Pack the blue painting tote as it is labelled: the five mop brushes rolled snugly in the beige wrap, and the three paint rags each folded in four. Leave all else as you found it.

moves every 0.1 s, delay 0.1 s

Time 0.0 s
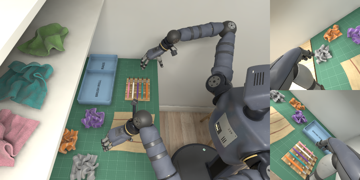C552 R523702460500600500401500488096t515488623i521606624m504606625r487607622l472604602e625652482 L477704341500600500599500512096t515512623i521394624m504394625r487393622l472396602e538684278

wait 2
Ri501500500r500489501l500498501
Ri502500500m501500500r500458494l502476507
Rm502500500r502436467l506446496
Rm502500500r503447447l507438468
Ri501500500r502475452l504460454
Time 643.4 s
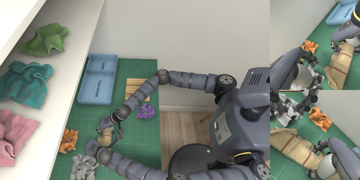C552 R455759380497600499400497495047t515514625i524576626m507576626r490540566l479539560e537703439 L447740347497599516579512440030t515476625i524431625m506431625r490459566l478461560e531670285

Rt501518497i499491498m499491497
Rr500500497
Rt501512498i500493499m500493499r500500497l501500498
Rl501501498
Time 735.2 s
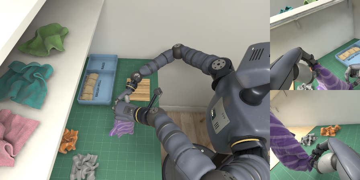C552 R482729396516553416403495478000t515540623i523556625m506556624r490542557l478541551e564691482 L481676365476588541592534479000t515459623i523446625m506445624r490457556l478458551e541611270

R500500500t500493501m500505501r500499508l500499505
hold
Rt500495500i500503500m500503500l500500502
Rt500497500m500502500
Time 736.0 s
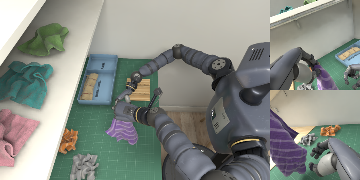C552 R482729396516553417403495478016t515531624i524562625m506562625r490540566l478540559e564691482 L481676365476588541592534479000t515459623i523446625m506445624r490457556l478458551e541611270

R500501499t500496500i500504500m500504500
hold
hold
hold
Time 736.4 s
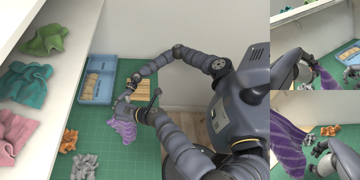C552 R481729395516553416403495478023t515528624i524566625m506566625r490540566l478540559e564691481 L481676365476588541592534479000t515459623i523446625m506445624r490457556l478458551e541611270

Rt500498500i500502500m500502500
hold
R501500501i500502500m500502500
R502499509499501500500
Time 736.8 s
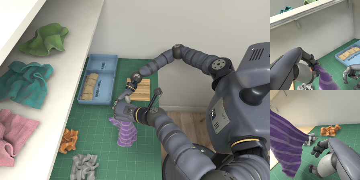C552 R481729395516553417403495478027t515526624i524568625m507568625r490540566l478540559e564691481 L481676365476588541592534479000t515459623i523446625m506445624r490457556l478458551e541611270

R503497518499502499500t500499500
R504497522498502498500e511494508
R504496522498501498500
R503496522498501497500
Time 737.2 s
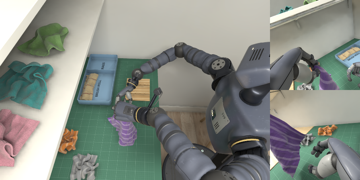C552 R483728403515551415402496481028t515525624i524568625m507569625r490540566l478540559e568690484 L481676365476588541592534479000t515459623i523446625m506445624r490457556l478458551e541611270

R503496522498502497500t500499500i500501500m500501500
R503497522498502498500
R503497520498501498500
R502498513
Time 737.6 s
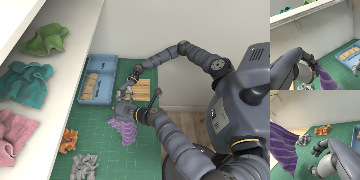C552 R484727412514548413401499483030t515525624i524569625m507569625r490540566l478540559e573688486 L481676365476588541592534479000t515459623i523446625m506445624r490457556l478458551e541611270

hold
hold
hold
hold
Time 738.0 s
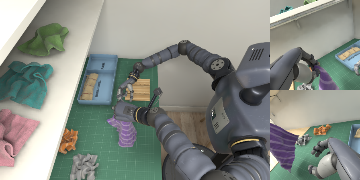C552 R484726414515547413401500483030t515524624i524569625m507569625r490540566l478540559e574688487 L481676365476588541592534479000t515459623i523446625m506445624r490457556l478458551e541611270

hold
hold
hold
hold
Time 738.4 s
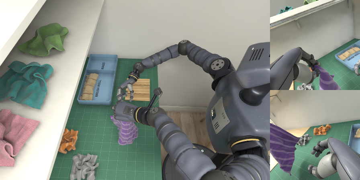C552 R484726414515547413401500483030t515524624i524569625m507569625r490540566l478540559e574688487 L481676365476588541592534479000t515459623i523446625m506445624r490457556l478458551e541611270

hold
hold
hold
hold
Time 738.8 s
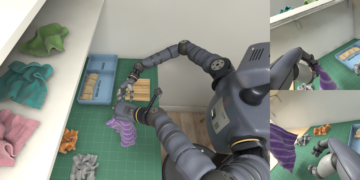C552 R484726414515547413401500483030t515524624i524569625m507569625r490540566l478540559e574688487 L481676365476588541592534479000t515459623i523446625m506445624r490457556l478458551e541611270

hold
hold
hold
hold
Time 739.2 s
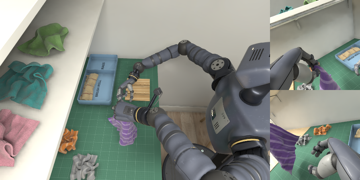C552 R484726414515547413401500483030t515524624i524569625m507569625r490540566l478540559e574688487 L481676365476588541592534479000t515459623i523446625m506445624r490457556l478458551e541611270

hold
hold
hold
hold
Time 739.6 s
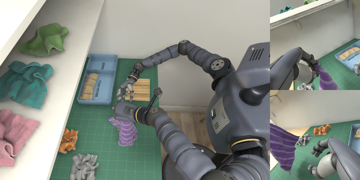C552 R484726414515547413401500483030t515524624i524569625m507569625r490540566l478540559e574688487 L481676365476588541592534479000t515459623i523446625m506445624r490457556l478458551e541611270

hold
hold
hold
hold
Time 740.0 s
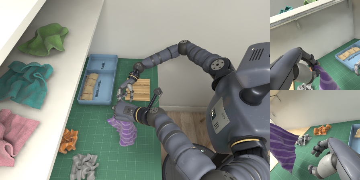C552 R484726414515547413401500483030t515524624i524569625m507569625r490540566l478540559e574688487 L481676365476588541592534479000t515459623i523446625m506445624r490457556l478458551e541611270

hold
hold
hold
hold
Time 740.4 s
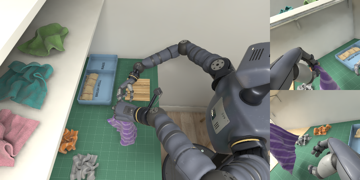C552 R484726414515547413401500483030t515524624i524569625m507569625r490540566l478540559e574688487 L481676365476588541592534479000t515459623i523446625m506445624r490457556l478458551e541611270

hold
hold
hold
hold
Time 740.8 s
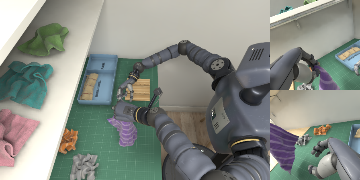C552 R484726414515547413401500483030t515524624i524569625m507569625r490540566l478540559e574688487 L481676365476588541592534479000t515459623i523446625m506445624r490457556l478458551e541611270

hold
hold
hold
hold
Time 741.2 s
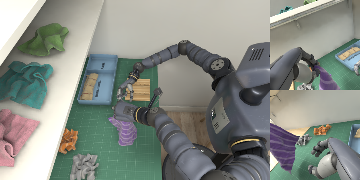C552 R484726414515547413401500483030t515524624i524569625m507569625r490540566l478540559e574688487 L481676365476588541592534479000t515459623i523446625m506445624r490457556l478458551e541611270

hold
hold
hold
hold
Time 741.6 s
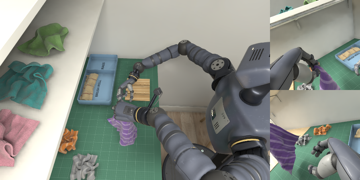C552 R484726414515547413401500483030t515524624i524569625m507569625r490540566l478540559e574688487 L481676365476588541592534479000t515459623i523446625m506445624r490457556l478458551e541611270

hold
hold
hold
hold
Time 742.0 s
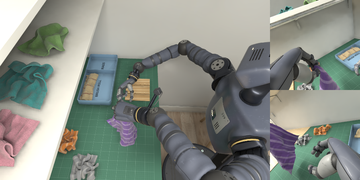C552 R484726414515547413401500483030t515524624i524569625m507569625r490540566l478540559e574688487 L481676365476588541592534479000t515459623i523446625m506445624r490457556l478458551e541611270

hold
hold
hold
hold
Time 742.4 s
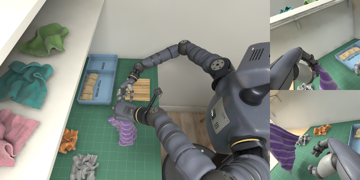C552 R484726414515547413401500483030t515524624i524569625m507569625r490540566l478540559e574688487 L481676365476588541592534479000t515459623i523446625m506445624r490457556l478458551e541611270

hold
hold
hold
R501497498500501502500 L500500499500504500500
R501495496500502504500 L500500499500508500500
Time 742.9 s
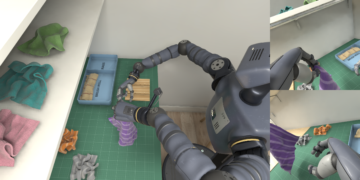C552 R484726414514547413401499483030t515524624i524569625m507569625r490540566l478540559e574688487 L481676365477588541591534478000t515459623i523446625m506445624r490457556l478458551e541611270

R501493494500501505500 L500500499500510500500
R500493494500501505500 L500500499500511500500
R500494495500501504500 L499499499500511500500
R501494495500501504500 L499499500500511500500
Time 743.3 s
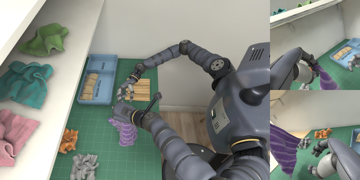C552 R484723412509548413401492485030t515524624i524569625m507569625r490540566l478540559e575688488 L481676365483588544587534465000t515459623i523446625m506445624r490457556l478458551e541612267

R501493495500501505500 L499500500500510500500
R500493495500501505500e504504500 L499500500500510500500
R500493494500501505500e503505499 L500500500500511500500
R501494494500501504500 L500499500500511500500
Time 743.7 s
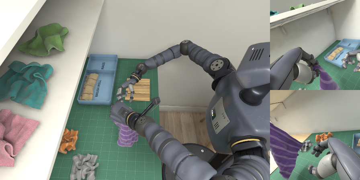C552 R484721410505549413402486487030t515524624i524569625m507569625r490540566l478540559e577688488 L481676365490588546580534451000t515459623i523446625m506445624r490457556l478458551e543611268

R500494495500502504500 L500500500500510500500
R500493495500502505500 L499500499500510500500
R501493494500501505500 L499500499500510500500
R501494494500501504500 L499500500500510500500
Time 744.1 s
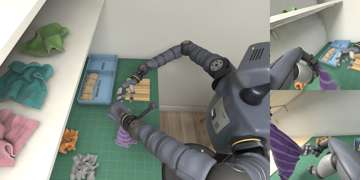C552 R484718407499549413403479489030t515524624i524569625m507569625r490540566l478540559e578689488 L481676364498588547572534439000t515459623i523446625m506445624r490457556l478458551e544606273

R500494495500501504500 L499500500500510500500e496502505
R500493495500501505500 L499500500500511500500
R500493494500501505500 L499500500500511500500e493507501
R500493494500501505500 L500500500500510500500
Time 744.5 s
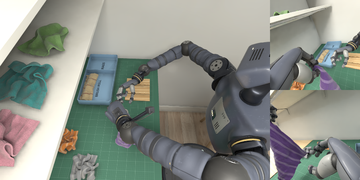C552 R484715405494549413404472491030t515524624i524569625m507569625r490540566l478540559e578690488 L481676365505588546561534428000t515459623i523446625m506445624r490457556l478458551e543606276

R501494494500501504500 L500500500501510500500e491508499
R501494495500501504500 L499499500500511500500e490510498
R500494494500501505500 L499500500500511500500
R500494494500501505500e502508498 L499500500500509499500e491512497
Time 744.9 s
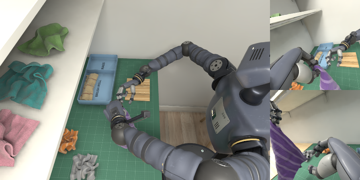C552 R484712403490548413406466492030t515524624i524569625m507569625r490540566l478540559e579690488 L481676365512589545549534420000t515459623i523446625m506445624r490457556l478458551e539609276

L500500500500506500500
hold
R501499500
hold
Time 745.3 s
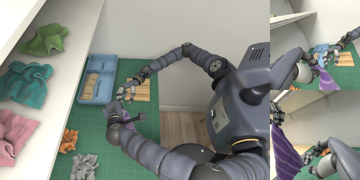C552 R484711402488548413408463493030t515524624i524569625m507569625r490540566l478540559e579692487 L481676364516588544543534416000t515459623i523446625m506445624r490457556l478458551e537613275

hold
hold
hold
hold
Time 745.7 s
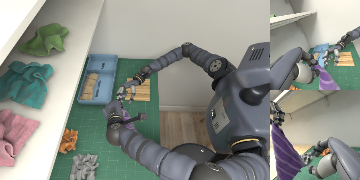C552 R484711402488548413407463493030t515524624i524569625m507569625r490540566l478540559e579692487 L481676365516588544543534416000t515459623i523446625m506445624r490457556l478458551e537613275

hold
hold
hold
hold
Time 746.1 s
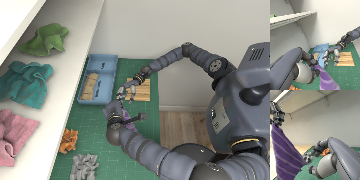C552 R484711402488548413407463493030t515524624i524569625m507569625r490540566l478540559e579692487 L481676365516588544543534416000t515459623i523446625m506445624r490457556l478458551e537613275

hold
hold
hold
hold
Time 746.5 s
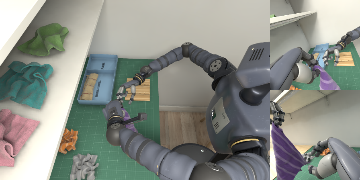C552 R484711402488548413407463493030t515524624i524569625m507569625r490540566l478540559e579692487 L481676365516588544543534416000t515459623i523446625m506445624r490457556l478458551e537613275

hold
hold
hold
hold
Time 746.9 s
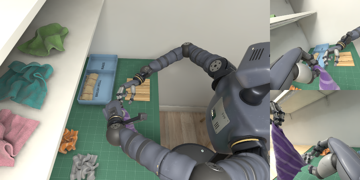C552 R484711402488548413407463493030t515524624i524569625m507569625r490540566l478540559e579692487 L481676365516588544543534416000t515459623i523446625m506445624r490457556l478458551e537613275

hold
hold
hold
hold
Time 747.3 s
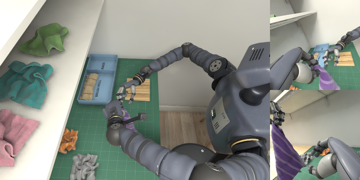C552 R484711402488548413407463493030t515524624i524569625m507569625r490540566l478540559e579692487 L481676365516588544543534416000t515459623i523446625m506445624r490457556l478458551e537613275

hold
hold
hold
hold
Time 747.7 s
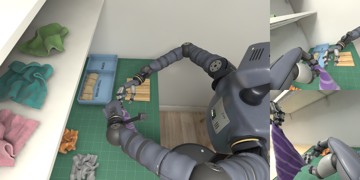C552 R484711402488548413407463493030t515524624i524569625m507569625r490540566l478540559e579692487 L481676365516588544543534416000t515459623i523446625m506445624r490457556l478458551e537613275

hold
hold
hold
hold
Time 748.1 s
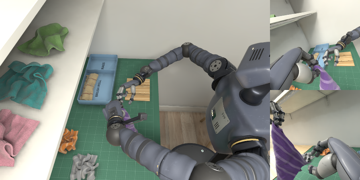C552 R484711402488548413407463493030t515524624i524569625m507569625r490540566l478540559e579692487 L481676365516588544543534416000t515459623i523446625m506445624r490457556l478458551e537613275

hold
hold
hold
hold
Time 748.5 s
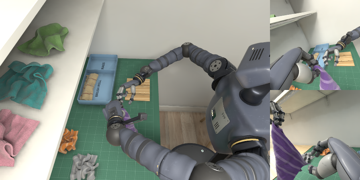C552 R484711402488548413407463493030t515524624i524569625m507569625r490540566l478540559e579692487 L481676365516588544543534416000t515459623i523446625m506445624r490457556l478458551e537613275

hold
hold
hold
R499502496
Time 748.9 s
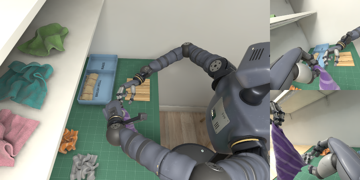C552 R484711402488548413407463493030t515524624i524569625m507569625r490540566l478540559e579692487 L481676365516588544543534416000t515459623i523446625m506445624r490457556l478458551e537613275

R499504492
R499505491
R499504491
R499504491
